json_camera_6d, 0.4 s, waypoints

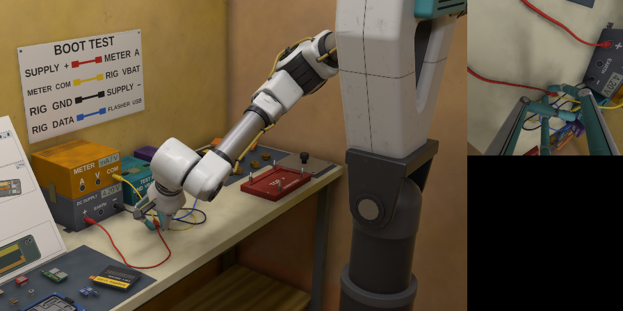R -177 172 1338, -21 55 81, -29 -83 48, 41, tips 0 53 154, 12 6 199, -12 7 199. Base. Camera 646, 1 -93 -36
{"arm": {"position": [-0.177, 0.172, 1.338], "rotation": [-0.934, 0.129, -0.332, -0.286, -0.827, 0.483], "gripper": 0.041, "thumb": [0.000, 0.053, 0.154], "index": [0.012, 0.006, 0.199], "middle": [-0.012, 0.007, 0.199]}, "base": [0.000, 0.000, 0.000]}

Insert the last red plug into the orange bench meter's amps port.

{"arm": {"position": [-0.176, 0.172, 1.338], "rotation": [-0.934, 0.128, -0.332, -0.286, -0.828, 0.483], "gripper": 0.020, "thumb": [0.000, 0.053, 0.154], "index": [-0.002, -0.001, 0.196], "middle": [-0.001, 0.001, 0.197]}, "base": [0.000, 0.000, 0.000]}
